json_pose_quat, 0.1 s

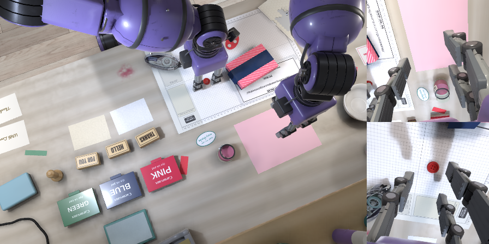R 563 104 803, 0 0 -100, 100 -2 0, 44. L 766 228 887, 0 0 -100, 100 8 0, 58. Camera 880 -83 1651, -24 10 -97, 38 93 0
{"right": {"position": [0.563, 0.104, 0.803], "rotation": [0.001, 0.715, 0.699, 0.001], "gripper": 0.044}, "left": {"position": [0.766, 0.228, 0.887], "rotation": [0.000, -0.679, -0.734, 0.001], "gripper": 0.058}}

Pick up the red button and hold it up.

{"right": {"position": [0.567, 0.103, 0.789], "rotation": [0.000, 0.715, 0.699, 0.000], "gripper": 0.036}}
